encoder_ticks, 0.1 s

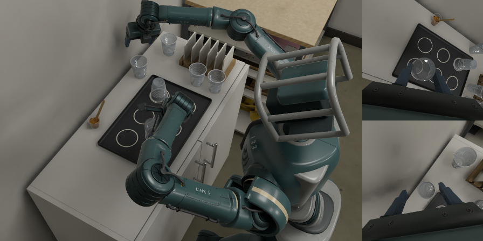R joints 111 19 -111 50 -86 78 71, 684 -227 970, 37 -17 -91, -65 -75 -12, 80. L joints 131 29 -114 120 -87 66 104, 435 73 954, 45 -5 -89, 23 -96 17, 51. Torso joints 264. Base. Camera 26 707 2002, 27 -54 -80, -88 -48 3
3306,2266,789,2613,1070,2935,2857,80,3542,2380,754,3413,1060,2805,3230,51,264,0,0,2048

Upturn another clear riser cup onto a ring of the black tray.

3287,2231,733,2636,1017,2923,2900,80,3516,2305,711,3425,981,2823,3275,49,264,0,0,2048
